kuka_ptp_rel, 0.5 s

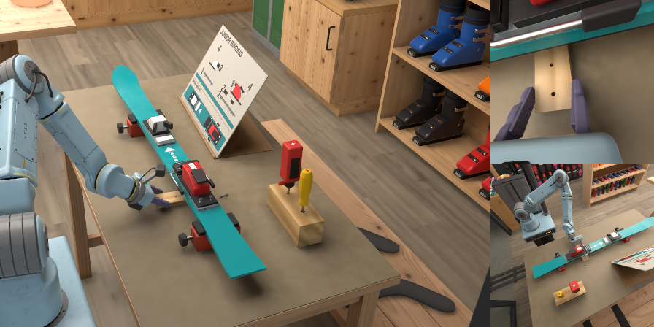R joints 99 -61 142 126 -154 34 26, 461 307 22, 80 0 -60, 0 -100 0, 49. Torso joints 569. Base. Camera 38 -1033 1069, 37 75 -55, 91 -41 5

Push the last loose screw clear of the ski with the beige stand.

PTP_REL {A1 -9.89, A2 0.80, A3 1.07, A4 7.23, A5 7.40, A6 1.59, A7 0.56}
GRIP(40.0)
